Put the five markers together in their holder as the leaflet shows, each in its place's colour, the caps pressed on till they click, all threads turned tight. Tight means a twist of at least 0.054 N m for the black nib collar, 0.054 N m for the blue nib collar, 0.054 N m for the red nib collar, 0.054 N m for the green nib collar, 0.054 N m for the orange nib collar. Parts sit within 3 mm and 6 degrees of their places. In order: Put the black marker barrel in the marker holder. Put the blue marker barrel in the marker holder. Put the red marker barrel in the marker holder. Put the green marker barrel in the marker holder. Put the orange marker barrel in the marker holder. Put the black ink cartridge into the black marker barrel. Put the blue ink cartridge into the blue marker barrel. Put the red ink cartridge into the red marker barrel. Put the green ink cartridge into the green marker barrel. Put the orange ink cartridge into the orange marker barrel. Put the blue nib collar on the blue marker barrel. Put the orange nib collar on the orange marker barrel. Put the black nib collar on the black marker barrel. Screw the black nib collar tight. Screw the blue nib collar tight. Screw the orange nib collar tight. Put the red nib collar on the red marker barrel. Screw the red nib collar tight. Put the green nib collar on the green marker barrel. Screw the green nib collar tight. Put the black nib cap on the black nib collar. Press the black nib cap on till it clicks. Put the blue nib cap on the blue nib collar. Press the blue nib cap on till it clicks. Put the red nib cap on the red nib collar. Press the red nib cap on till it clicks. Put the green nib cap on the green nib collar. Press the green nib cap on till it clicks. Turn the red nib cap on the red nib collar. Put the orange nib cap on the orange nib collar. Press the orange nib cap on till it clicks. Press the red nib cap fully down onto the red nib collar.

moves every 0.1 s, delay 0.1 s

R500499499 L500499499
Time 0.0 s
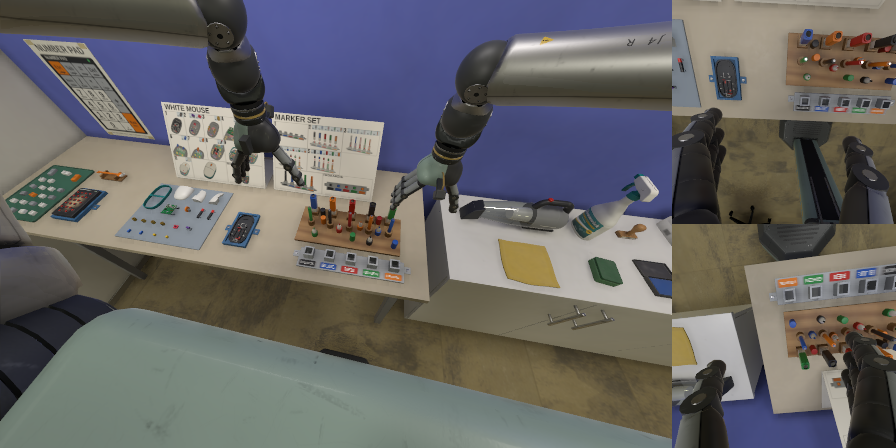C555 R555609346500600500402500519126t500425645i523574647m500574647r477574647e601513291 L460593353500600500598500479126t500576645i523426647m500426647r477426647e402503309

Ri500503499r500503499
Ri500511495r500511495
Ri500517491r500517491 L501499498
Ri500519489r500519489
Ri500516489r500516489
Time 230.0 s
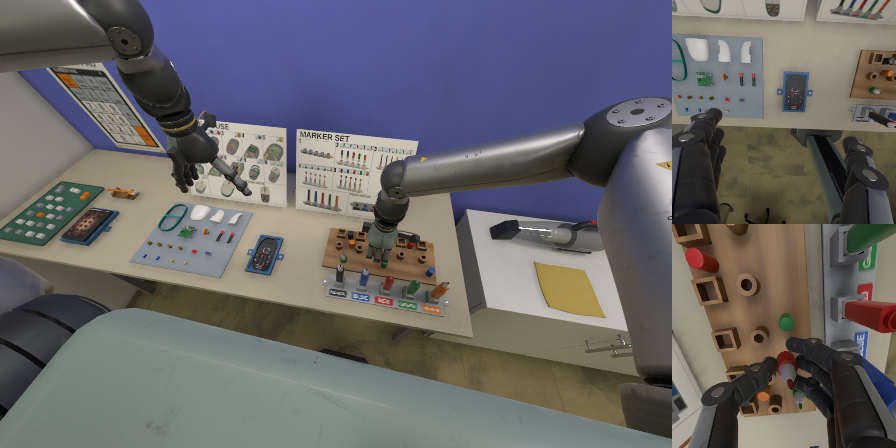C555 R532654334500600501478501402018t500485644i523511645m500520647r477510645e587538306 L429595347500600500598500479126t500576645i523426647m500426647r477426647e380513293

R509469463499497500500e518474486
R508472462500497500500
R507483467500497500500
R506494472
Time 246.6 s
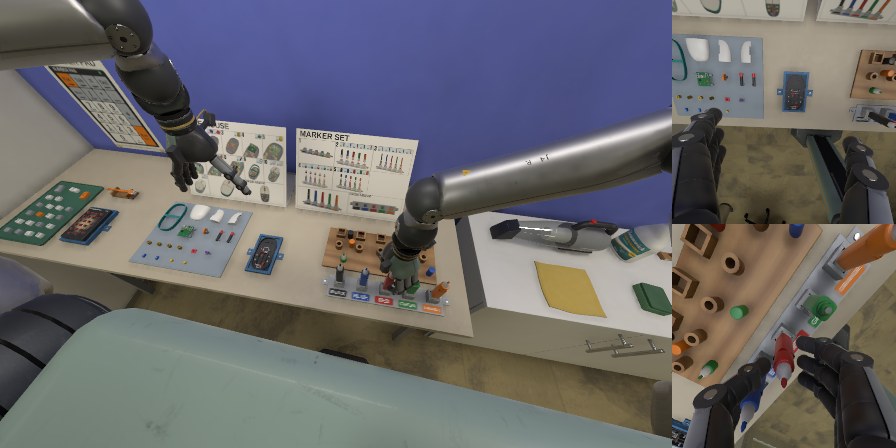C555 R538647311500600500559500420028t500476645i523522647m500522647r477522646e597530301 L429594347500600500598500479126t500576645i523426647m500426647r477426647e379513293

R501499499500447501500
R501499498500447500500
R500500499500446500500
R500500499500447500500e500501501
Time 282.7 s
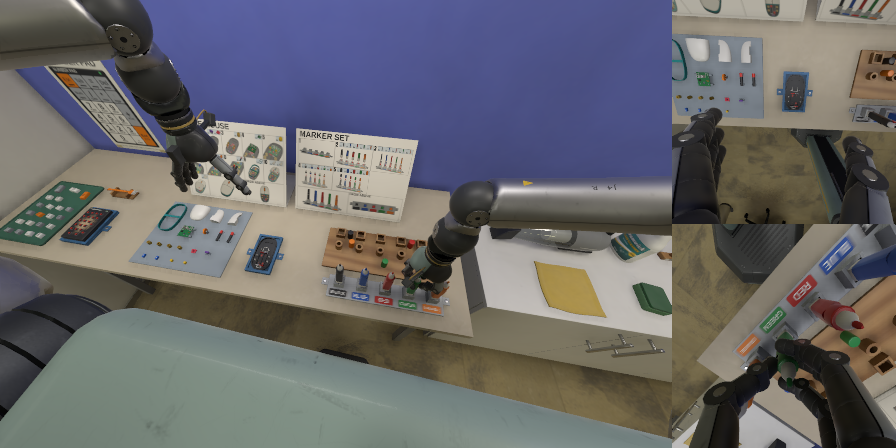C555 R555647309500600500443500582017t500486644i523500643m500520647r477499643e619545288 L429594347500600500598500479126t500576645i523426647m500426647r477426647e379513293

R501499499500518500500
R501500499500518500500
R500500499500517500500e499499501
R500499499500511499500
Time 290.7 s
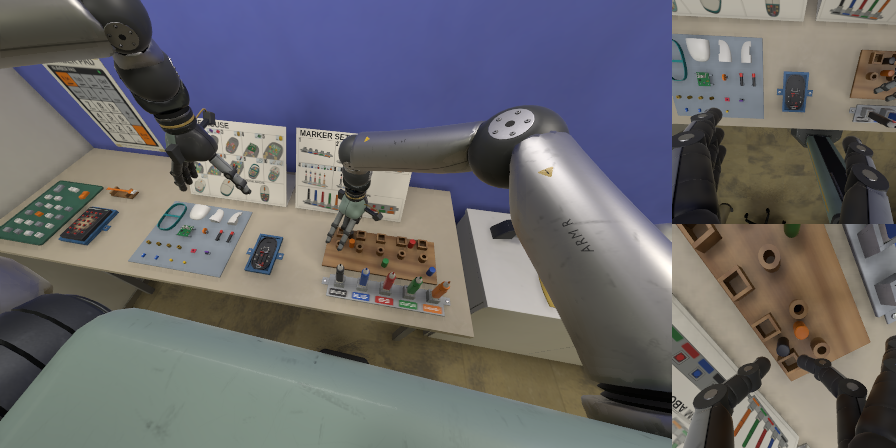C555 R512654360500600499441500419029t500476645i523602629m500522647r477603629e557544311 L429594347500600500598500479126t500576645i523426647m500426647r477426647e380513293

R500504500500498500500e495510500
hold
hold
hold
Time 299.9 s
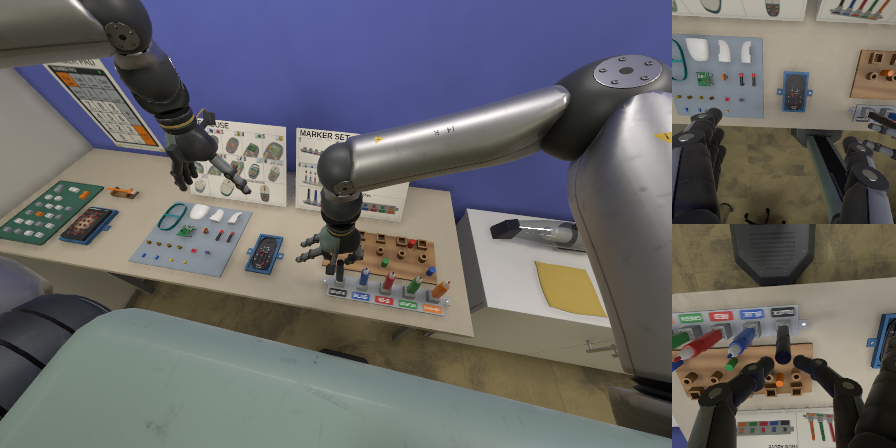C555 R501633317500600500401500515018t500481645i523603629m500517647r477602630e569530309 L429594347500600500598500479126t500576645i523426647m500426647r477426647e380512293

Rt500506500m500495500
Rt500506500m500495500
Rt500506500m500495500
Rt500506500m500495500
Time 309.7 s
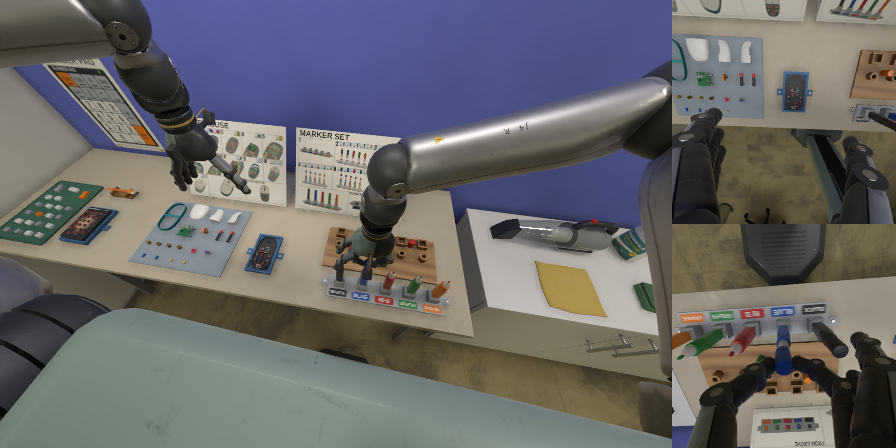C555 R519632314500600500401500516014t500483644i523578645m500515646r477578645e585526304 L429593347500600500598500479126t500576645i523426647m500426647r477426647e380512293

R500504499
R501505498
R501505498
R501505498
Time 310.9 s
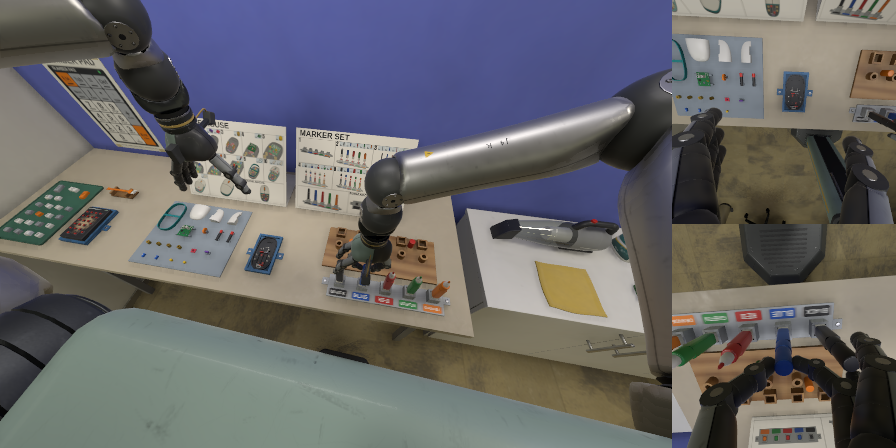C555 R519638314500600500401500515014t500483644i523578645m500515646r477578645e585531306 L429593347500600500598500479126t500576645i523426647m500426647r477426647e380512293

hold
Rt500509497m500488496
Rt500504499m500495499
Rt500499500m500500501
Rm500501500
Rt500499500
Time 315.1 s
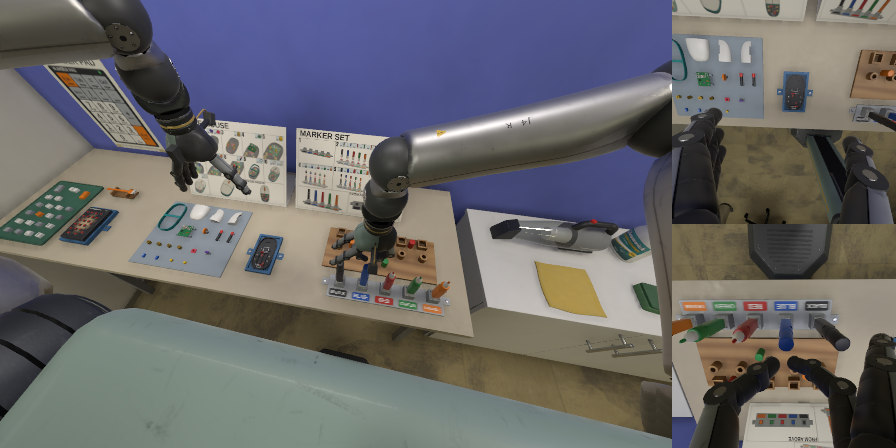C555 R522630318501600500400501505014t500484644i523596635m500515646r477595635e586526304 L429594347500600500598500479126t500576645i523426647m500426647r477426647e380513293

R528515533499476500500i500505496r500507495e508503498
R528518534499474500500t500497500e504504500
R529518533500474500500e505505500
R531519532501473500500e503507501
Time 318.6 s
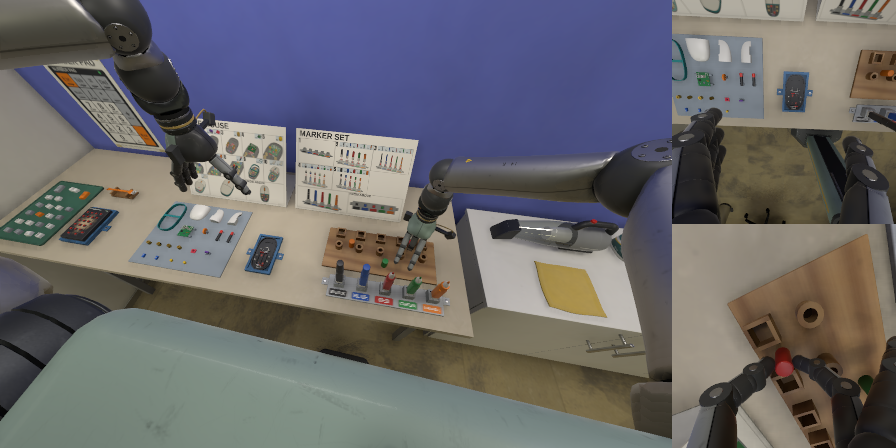C555 R564666351500600500451500413017t500482645i523603629m500516647r477601630e599548302 L429594347500600500598500479126t500576645i523426647m500426647r477426647e379513293

Rt500506497i500494505m500489495r500496503
Rt500507497i500494505m500488495r500493505
Rt500509497i500494505m500488495r500494505
Ri500494505r500496503
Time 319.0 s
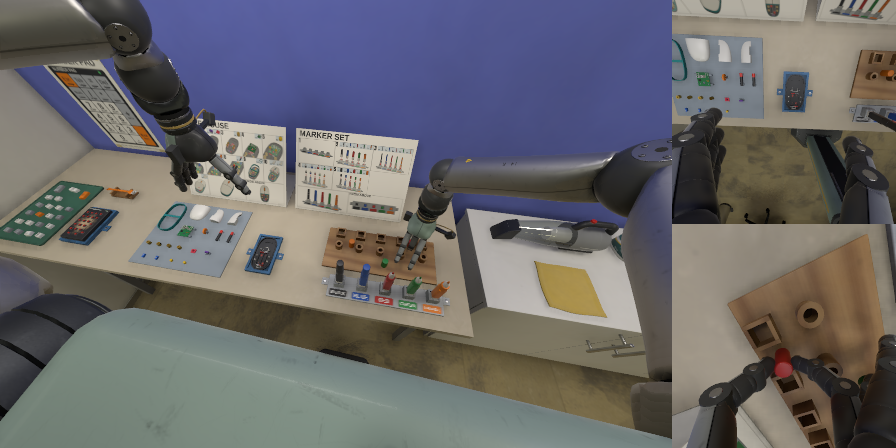C555 R564666351500600500451500413015t500482644i523598633m500514646r477593637e599548302 L429594347500600500598500479126t500576645i523426647m500426647r477426647e379513293

Ri500494505m500488496
Ri500493505r500499501
R501498499t500509497m500487495r500499501
R501492499m500486495
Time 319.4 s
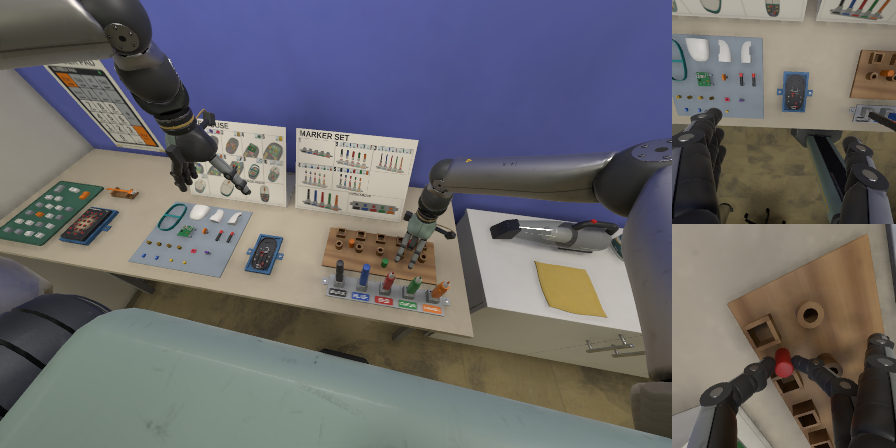C555 R564666351500600500451500413014t500483644i523590639m500515646r477590639e599548302 L429594347500600500598500479126t500576645i523426647m500426647r477426647e379513293

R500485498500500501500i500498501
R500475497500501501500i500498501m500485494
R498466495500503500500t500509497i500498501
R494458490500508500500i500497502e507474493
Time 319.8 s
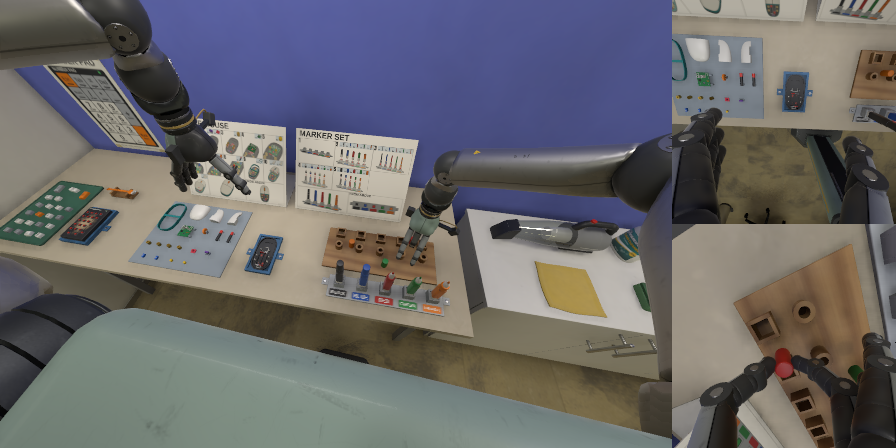C555 R564658351500600500450500413014t500483644i523587641m500515646r477589640e601544300 L429594347500600500598500479126t500576645i523426647m500426647r477426647e379513293

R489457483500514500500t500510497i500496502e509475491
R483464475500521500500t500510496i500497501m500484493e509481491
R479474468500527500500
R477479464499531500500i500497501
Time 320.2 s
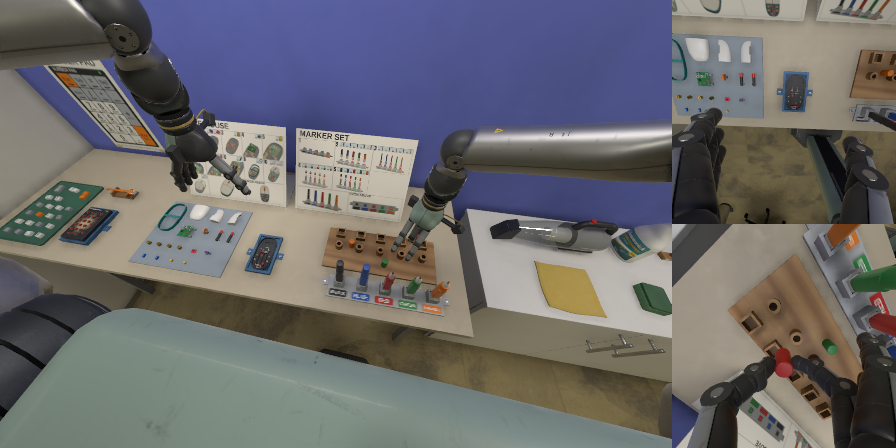C555 R558642342500600500430500428012t500484644i523583643m500513646r477589640e605534297 L429594347500600500598500479126t500576645i523426647m500426647r477426647e379513293

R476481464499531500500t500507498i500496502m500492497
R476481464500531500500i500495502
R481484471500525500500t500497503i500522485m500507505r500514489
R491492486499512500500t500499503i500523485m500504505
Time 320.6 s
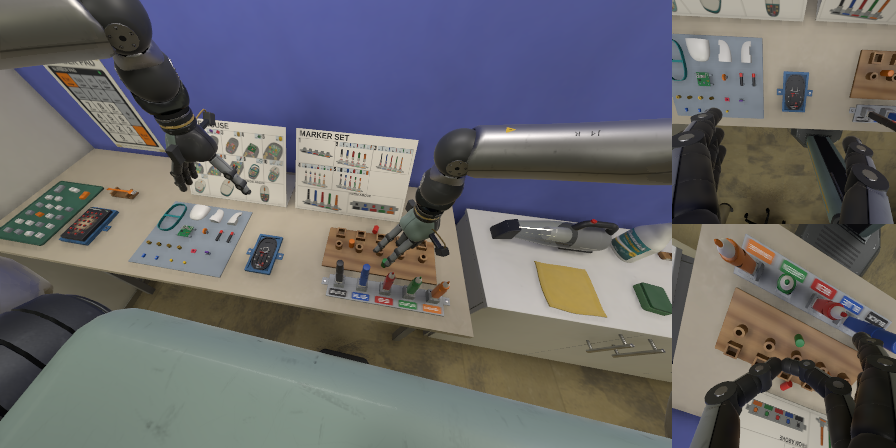C555 R548633327500600501406500466000t500490642i523580644m500504642r477590640e608532294 L429594347500600500598500479126t500576645i523426647m500426647r477426647e379513293

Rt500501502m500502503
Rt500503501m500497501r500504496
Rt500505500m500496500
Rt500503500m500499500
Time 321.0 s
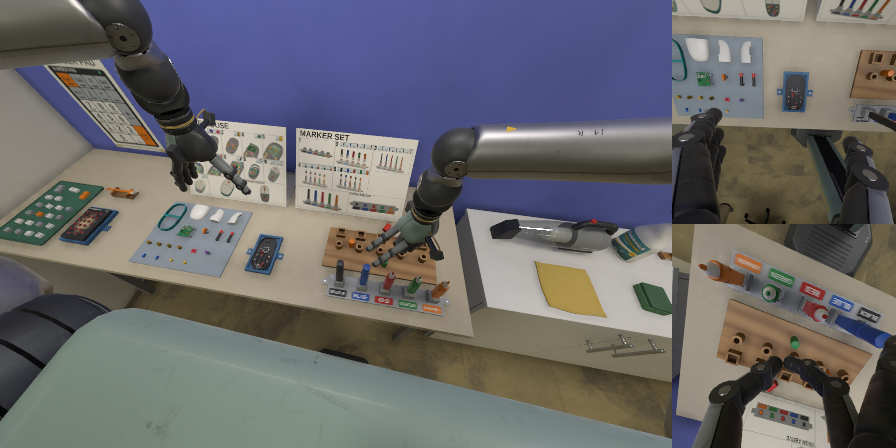C555 R547633326500600500404500472000t500490645i523602630m500506647r477602630e608532295 L429594347500600500598500479126t500576645i523426647m500426647r477426647e379513293

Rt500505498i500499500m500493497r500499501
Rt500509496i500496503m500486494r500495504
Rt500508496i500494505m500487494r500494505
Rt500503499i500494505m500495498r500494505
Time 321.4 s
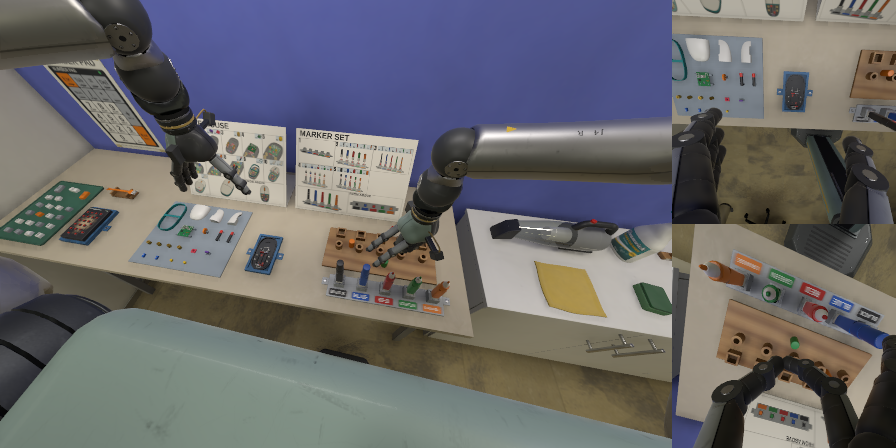C555 R547632326500600500404500471000t500492645i523600632m500505646r477599632e608532295 L429594347500600500598500479126t500576645i523426647m500426647r477426647e379513293

Ri500494505m500496498r500494505
Rt500502499i500494504r500493505
Rm500496498
R501501504500502500500t500499499i500499500m500500499r500499500
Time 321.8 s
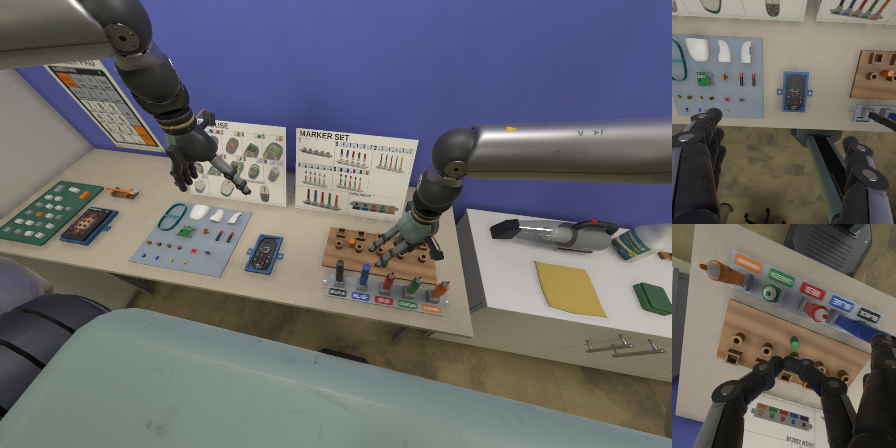C555 R547633326500600500404500471000t500491645i523592637m500505647r477592638e608532295 L429594347500600500598500479126t500576645i523426647m500426647r477426647e379513293

R503503511501504500500t500491500i500507495m500510500r500507495
R504507520501507500500t500484500i500510493m500517500r500511492
R505510529500510500500t500484500i500509493m500517500r500510492
R506513537500512500500t500489500
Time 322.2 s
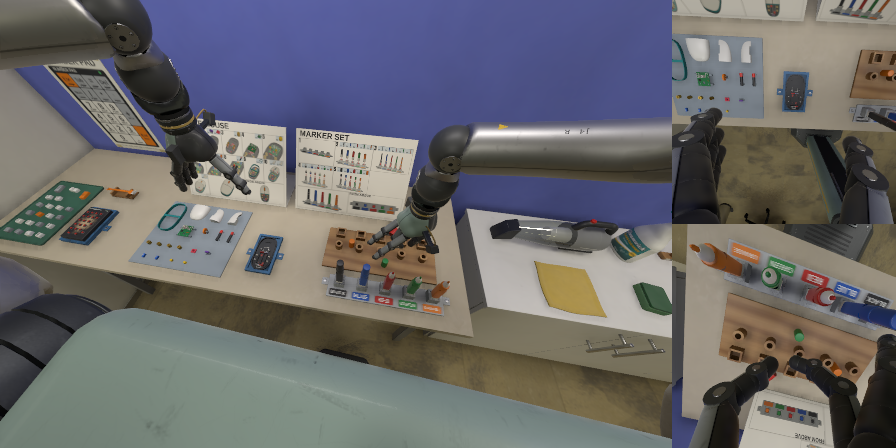C555 R548635332500600500402500479017t500482645i523599632m500516646r477599632e606534296 L429594347500600500598500479126t500576645i523426647m500426647r477426647e379513293

R507515543501514500500t500495500i500502498m500505500
R507514541501514500500i500504497m500501500r500504497
R506512535501512500500r500504496e480510512
R504508525501508500500i500502498r500503497
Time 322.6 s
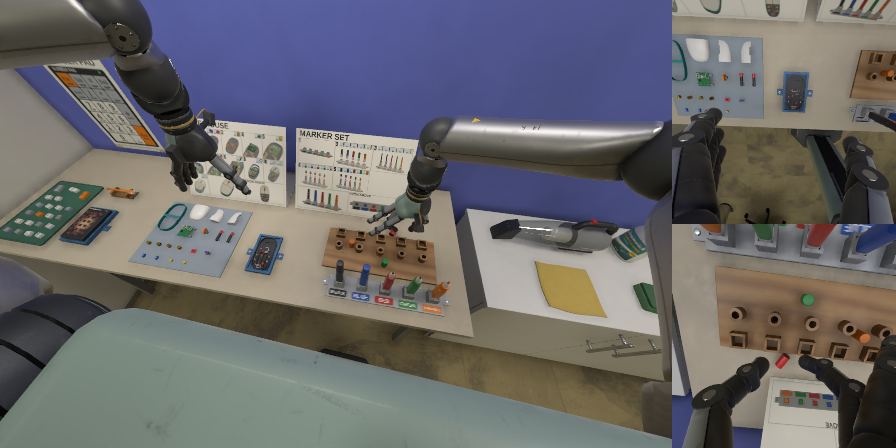C555 R550641350500600500400500499031t500475645i523601630m500524646r477601631e599539301 L429594347500600500598500479126t500576645i523426647m500426647r477426647e379513293

R503505516501506500500r500501499
R502502507
R502500502
R501500499
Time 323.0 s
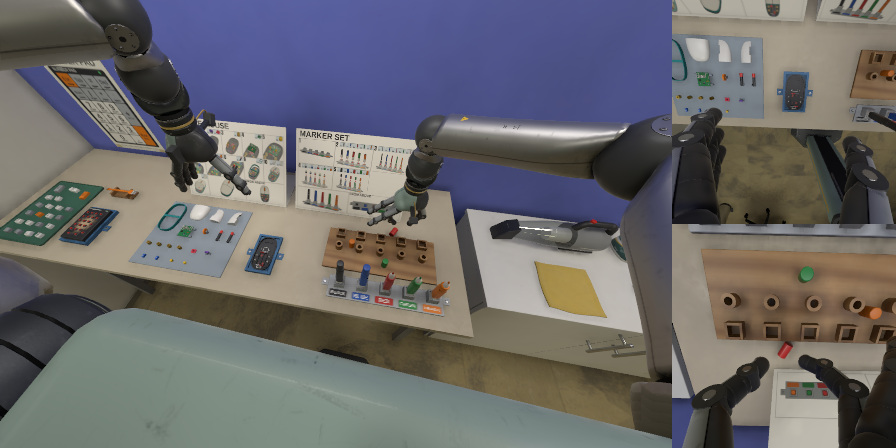C555 R551644357500600500400500506031t500475645i523603629m500524646r477603629e594542304 L429594347500600500598500479126t500576645i523426647m500426647r477426647e379513293

hold
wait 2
R501502500501502500500t500501500
R501505502502504500500t500504499i500498502m500494499r500498502
R502510505503507500500t500501500i500499500m500499500r500499500
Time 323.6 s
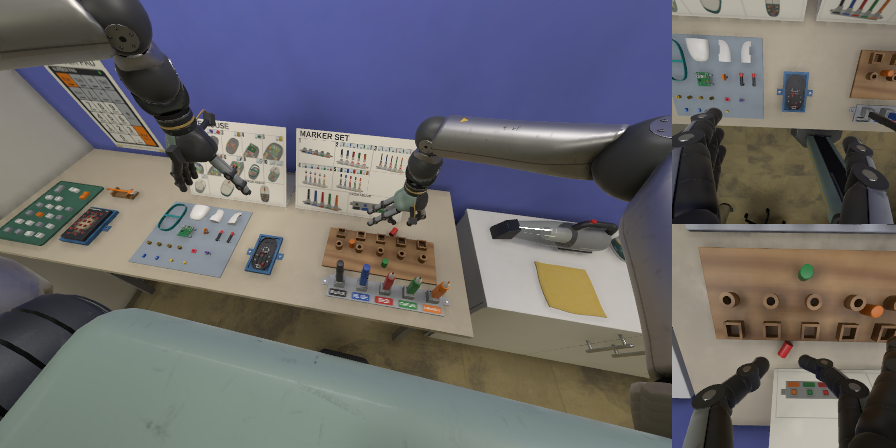C555 R551645357500600501400500509029t500475645i523602629m500523646r477603629e594543304 L429594347500600500598500479126t500576645i523426647m500426647r477426647e379513293

R502513507504509500500t500503499i500499500m500496499r500499501
R502517508505510499500t500499500i500501499m500502500r500501499
R502518509506511499500
R502518510506512499500m500502501
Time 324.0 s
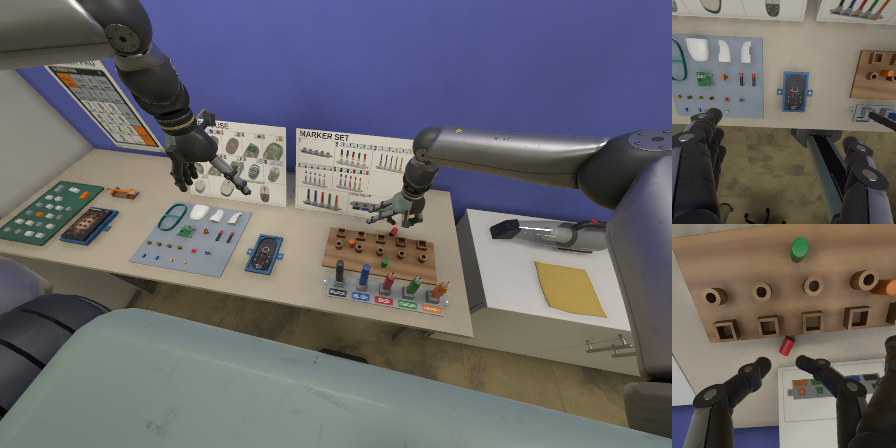C555 R551651361502600507402500521027t500477644i523602629m500521646r477602629e594547304 L429594347500600500598500479126t500576645i523426647m500426647r477426647e379513293

R502517509506512498500
R501516508505510498500
R501514507504509498500
R501509505503506499500
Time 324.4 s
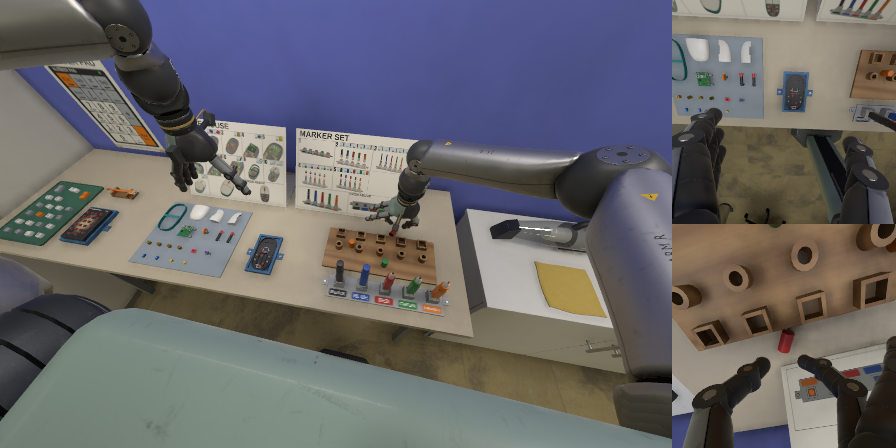C555 R552659366506599514407500538029t500476645i523603629m500523647r477602629e591553305 L429594347500600500598500479126t500576645i523426647m500426647r477426647e379513293

R501505502502504500500
R502502500502502500500
hold
hold
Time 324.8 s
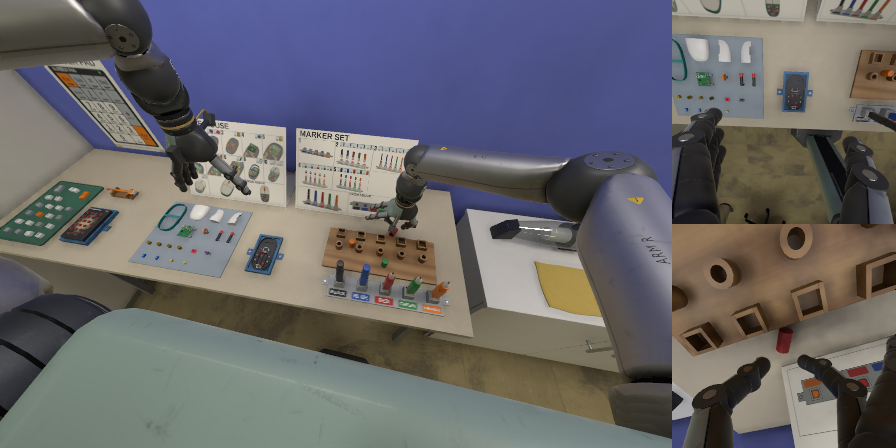C555 R552661367507598516409500542029t500476645i523603629m500523647r477602629e590555305 L429594347500600500598500479126t500576645i523426647m500426647r477426647e379513293

R500499499
R500500499
R500504499
R501509499500501500500
R501514499
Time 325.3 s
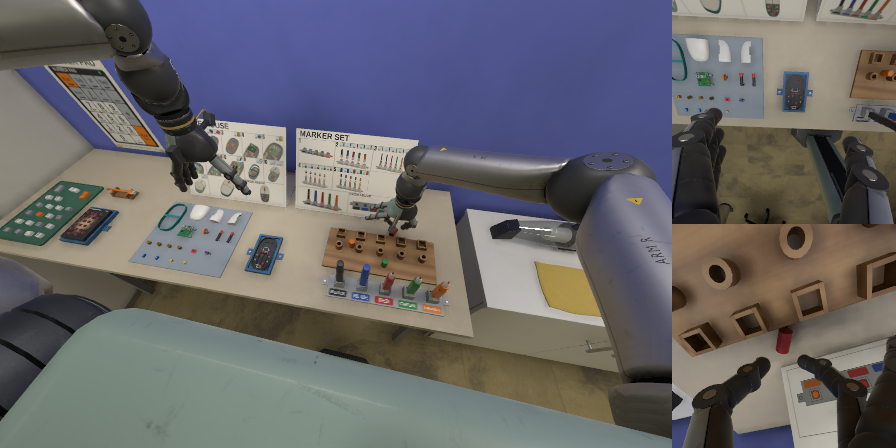C555 R552662367507598516409500542029t500476645i523603629m500523647r477602629e590556306 L429594347500600500598500479126t500576645i523426647m500426647r477426647e379513293

R501517499
R501517498e491508503
R500513499500500500500e492508502
R500508499e495508501
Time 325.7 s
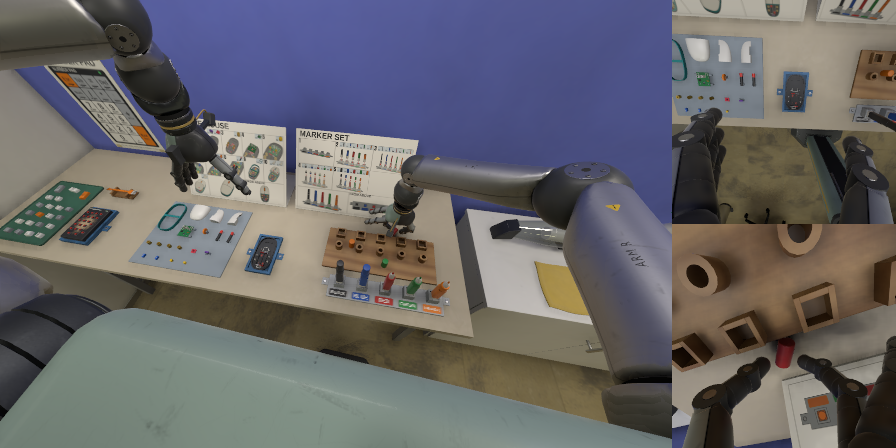C555 R552669367507599516410500543029t500476645i523603629m500523647r477602629e588560306 L429594347500600500598500479126t500576645i523426647m500426647r477426647e379513293

R501505498e496505501
R501502498
hold
hold
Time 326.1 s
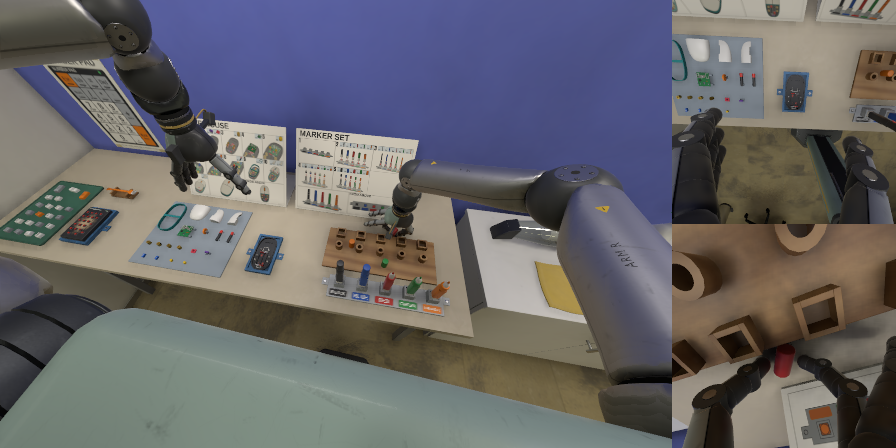C555 R552672367507599516410500543029t500476645i523603629m500523647r477602629e587561306 L429594347500600500598500479126t500576645i523426647m500426647r477426647e379513293

R501499499t500501500m500498500
Rt500504500m500495500
Rm500495500
Rt500504500m500495500
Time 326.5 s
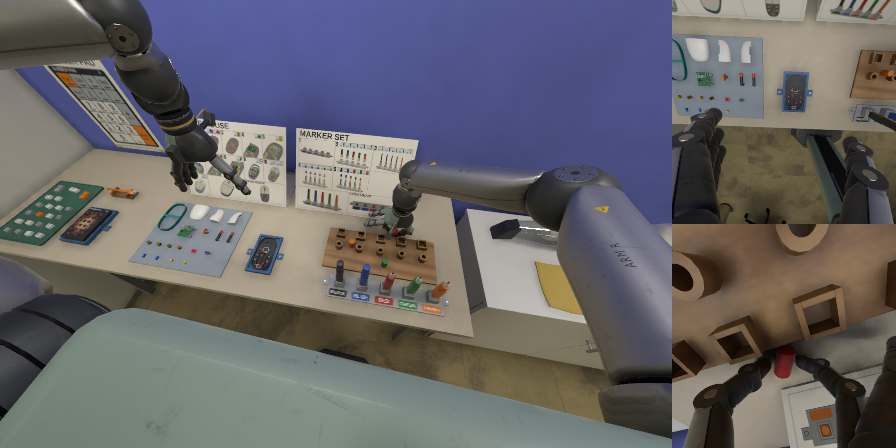C555 R552672367507599516410500543023t500478645i523603629m500519647r477602629e587562306 L429594347500600500598500479126t500576645i523426647m500426647r477426647e379513293

Rt500504500
Rt500502500i500499501m500495499r500499501
Rt500502499i500495505m500495498r500495505
Rt500503499i500494505m500494498r500494505
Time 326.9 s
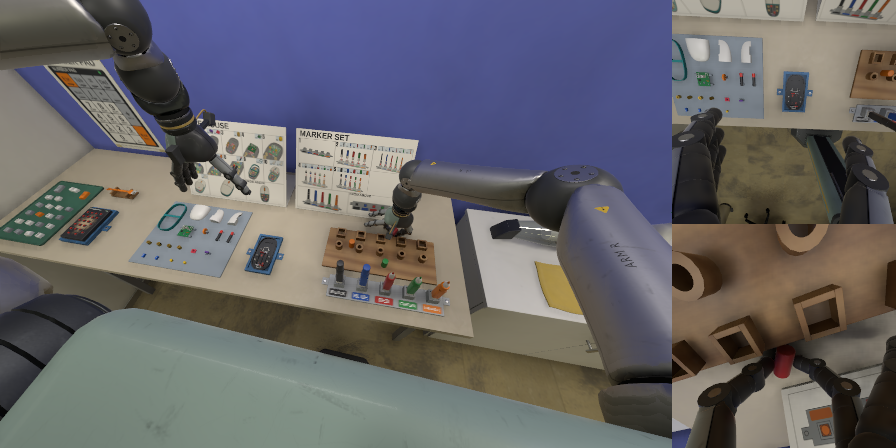C555 R552672367507599516410500543018t500480645i523602630m500516647r477602630e587562306 L429594347500600500598500479126t500576645i523426647m500426647r477426647e379513293

Ri500494505r500494505
Ri500496503m500496499r500496503
Ri500496503r500496503
hold
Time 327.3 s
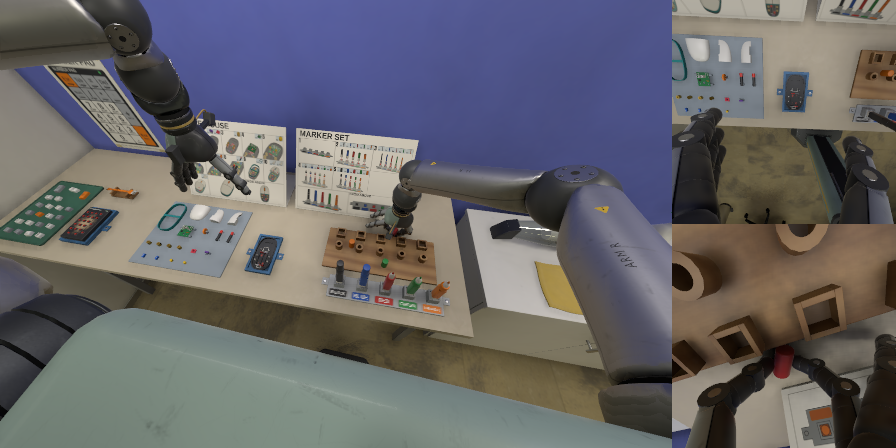C555 R552672367507599516410500543017t500481644i523596635m500516646r477596635e587561306 L429594347500600500598500479126t500576645i523426647m500426647r477426647e379513293

R502499500500498500500i500497502r500497502
R503499501500495500500
R504499503500492500500i500498501r500498501
R505499504500490500500
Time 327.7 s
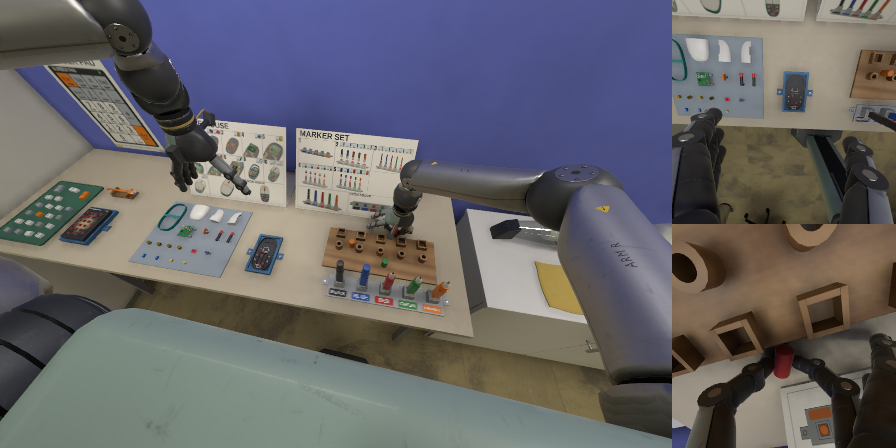C555 R552672368507599516408500539017t500481644i523592637m500516646r477592637e587561306 L429594347500600500598500479126t500576645i523426647m500426647r477426647e379513293

R506499506500488500500
R507499506500487500500
R506499506500488500500
R506499506501489500500
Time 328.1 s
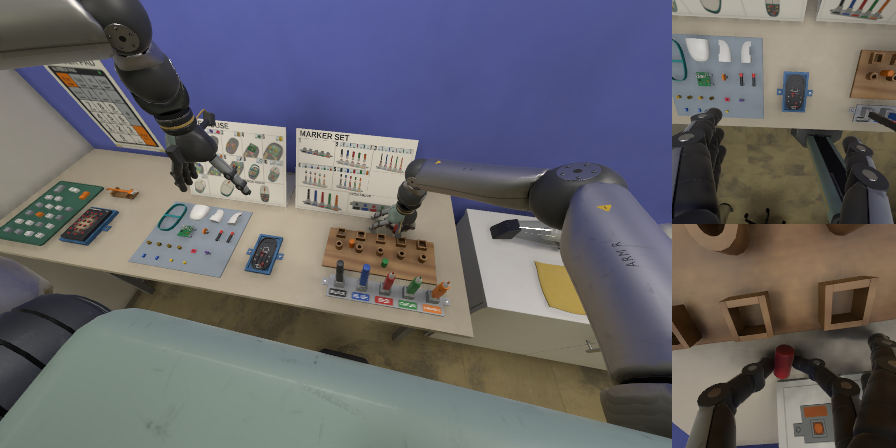C555 R555672371504599516402500521017t500481644i523591638m500516646r477591638e587560306 L429594347500600500598500479126t500576645i523426647m500426647r477426647e379513293

R505499503500491500500
R504499501500494500500t500502500m500497499
R502499500500497501500t500501500m500499500
Rt500499500m500501500
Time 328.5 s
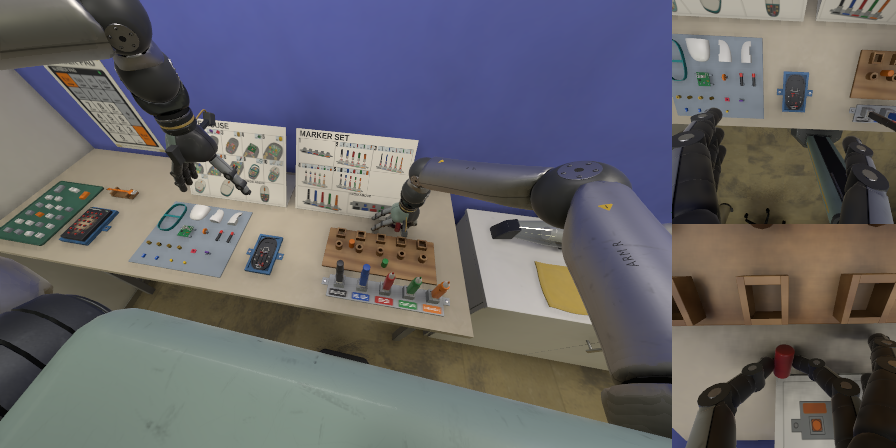C555 R556672373502599517400500510018t500481645i523591638m500516646r477591638e588560306 L429594347500600500598500479126t500576645i523426647m500426647r477426647e379513293

hold
R500499499t500499500m500501500
Rt500498500m500501500
Rt500497500m500503500
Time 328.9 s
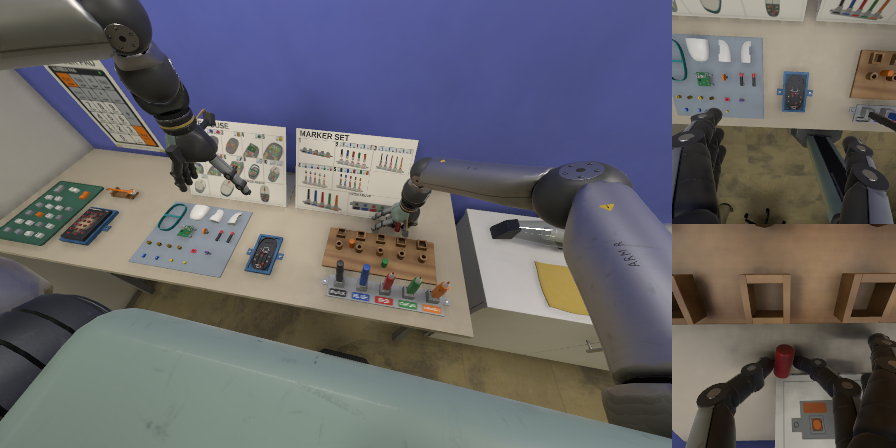C555 R556672373501599517400500510020t500479645i523591638m500517647r477591638e588560306 L429594347500600500598500479126t500576645i523426647m500426647r477426647e379513293

Rt500495500i500504498m500506500r500504498
Rt500497500i500507495r500507495
Rt500498500i500508494r500508494
R501498499501500500500
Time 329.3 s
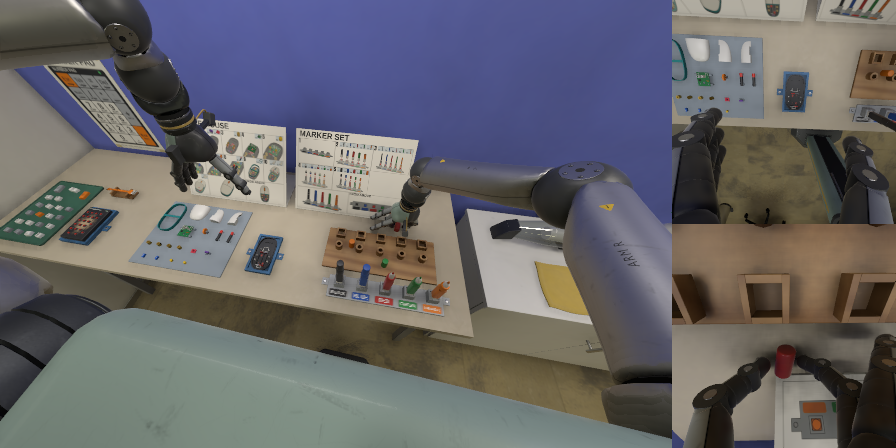C555 R556672373501599517400500510029t500476645i523597634m500522647r477597634e588560306 L429594347500600500598500479126t500576645i523426647m500426647r477426647e379513293

R501493498502501500500i500507494
R500488497503502499500i500504496r500504496
R500488496506504499500
R500490495509506498500r500503497
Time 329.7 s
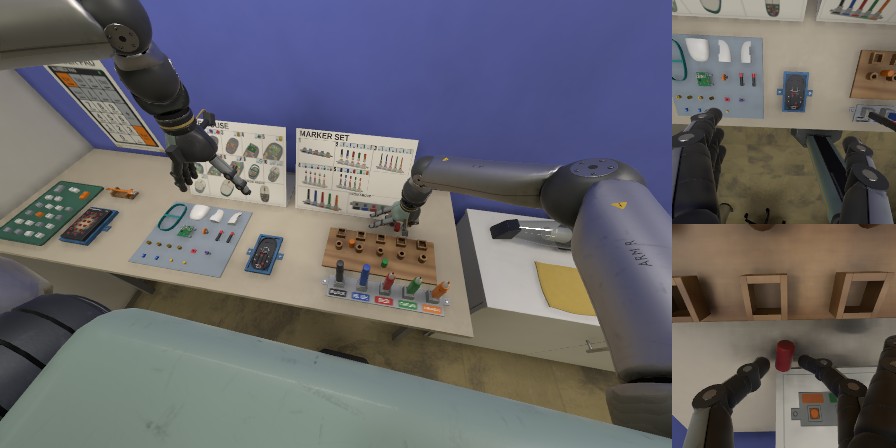C555 R556669372503598521401500512030t500475645i523602630m500523647r477600632e590558305 L429594347500600500598500479126t500576645i523426647m500426647r477426647e379513293

R500492495511507498500r500502498
R499493495511507498500e509497496
R499494494511506498500e505496498
R500495495510506498500e502498499
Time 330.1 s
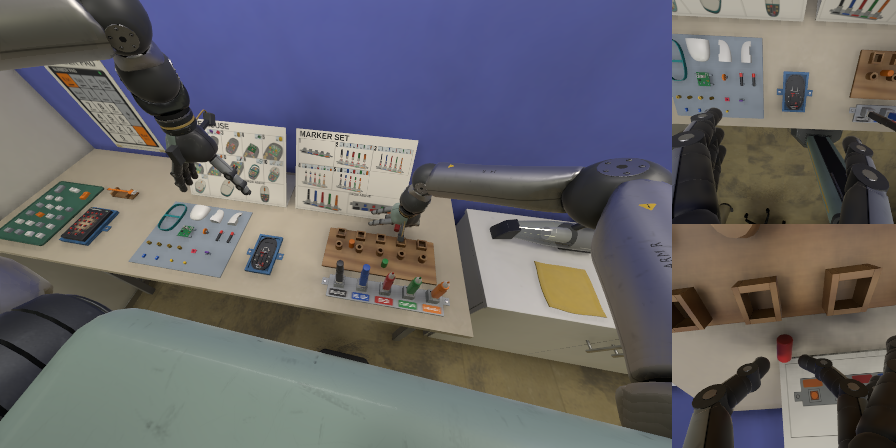C555 R556666371508593535402500522030t500475645i523602629m500523647r477598633e595556303 L429594347500600500598500479126t500576645i523426647m500426647r477426647e379513293

R500497496507505498500r500503498e502504499
R500497498505503499500e500502500
Rr500504496
Rr500503497
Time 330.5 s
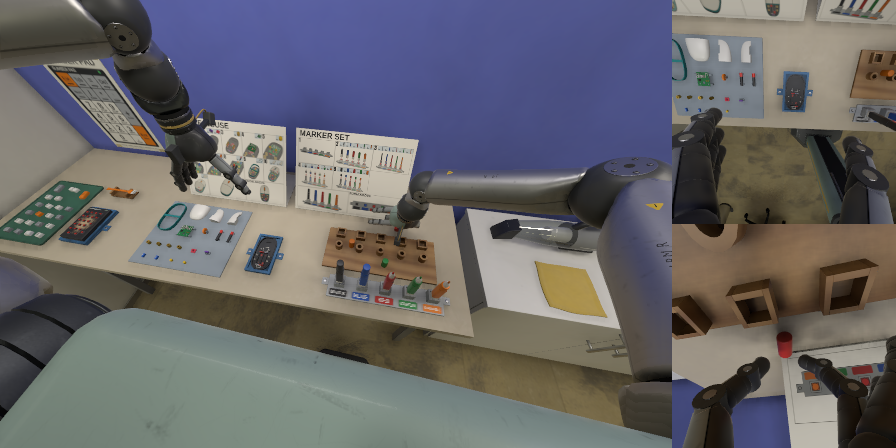C555 R556664370512589543404500528030t500475645i523602629m500523647r477600632e597555303 L429594347500600500598500479126t500576645i523426647m500426647r477426647e379513293

hold
R500499498
R500500498
R500503499500501499500
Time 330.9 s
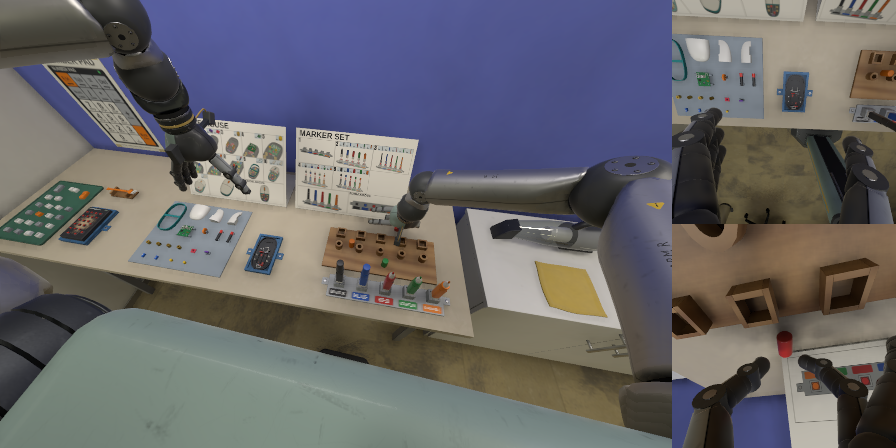C555 R556664370512589543404500528030t500475645i523602629m500523647r477602629e597555303 L429594347500600500598500479126t500576645i523426647m500426647r477426647e379513293

R500506499
R500510499
R500513498501501500500
R500512498
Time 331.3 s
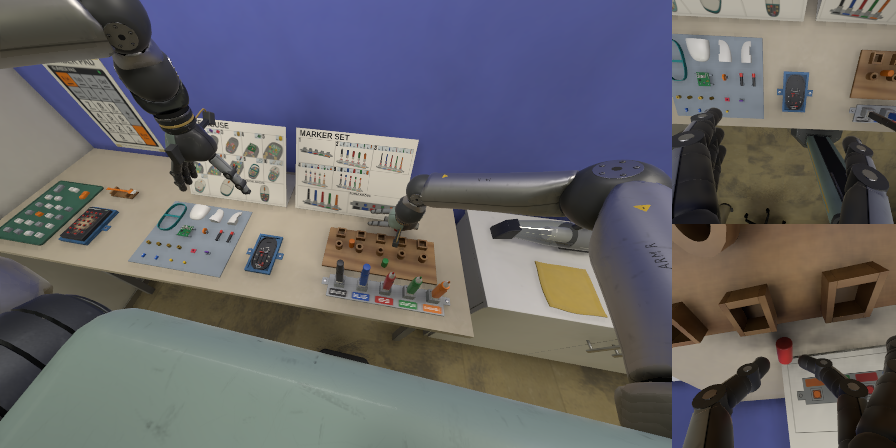C555 R555668370514589543404501529030t500475645i523602629m500523647r477602629e595557303 L429594347500600500598500479126t500576645i523426647m500426647r477426647e379513293

R501509499
R501506499
R500504498
hold
